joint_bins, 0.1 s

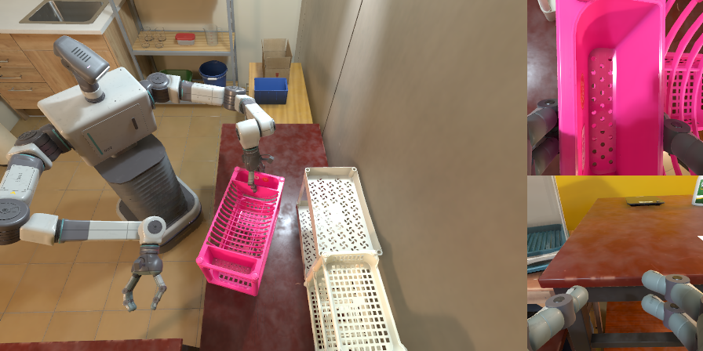R joints 117 33 -128 99 28 -93 -146, 776 -301 255, 69 -67 -26, -69 -72 1, 46, tips 0 -32 145, 12 31 147, -12 31 147. L joints 91 46 -56 80 -108 91 -35, 717 263 271, 33 -10 -94, 42 -88 24, 53, tips 0 37 145, 12 -33 147, -12 -32 147. Torso joints 159. Camera 1124 -161 1138, -39 44 -81, 72 69 3

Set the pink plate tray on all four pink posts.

128 128 128 128 128 128 128 93 128 128 128 128 128 128 128 128 128 128 128 128 128 128 128 128 78 128 128 128 128 128 128 128 128 128 128
